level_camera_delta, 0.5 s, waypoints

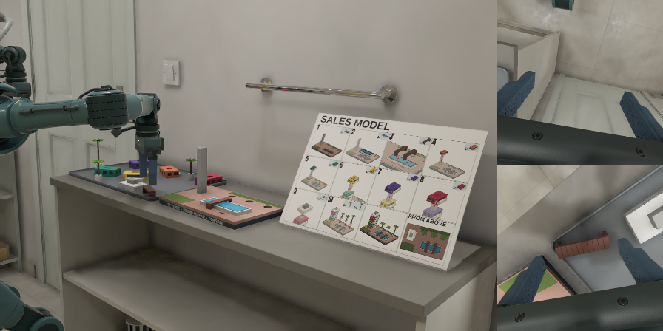R -282 353 1486, 0 100 0, -43 0 90, 93. L -783 230 1812, 0 100 0, -74 0 68, 110. Base. Camera 1216, 0 21 98, 100 -2 0

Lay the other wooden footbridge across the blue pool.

R503537504500499500500 L500500500 B500500500
